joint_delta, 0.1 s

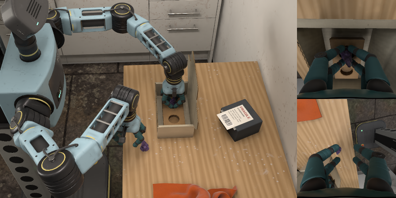R joints 132 57 -120 129 -69 82 74, 363 -193 935, 0 0 -100, -98 18 0, 33, tips 19 -25 131, 19 24 131, -19 24 131, -19 -24 131. L joints 87 14 -91 72 -92 88 58, 531 35 840, 0 0 -100, 100 0 0, 6, tips 19 11 131, 19 -11 131, -19 -6 130, -19 10 131. Torso joints 599. Base. Camera 421 -910 2039, 1 63 -78, 100 -3 -1

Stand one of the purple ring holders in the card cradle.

R442425494443475447508512t500494500i500506500m500506500r500493500 L499500500499500499499503t500502500i500498500m500498500r500502500 B500500500
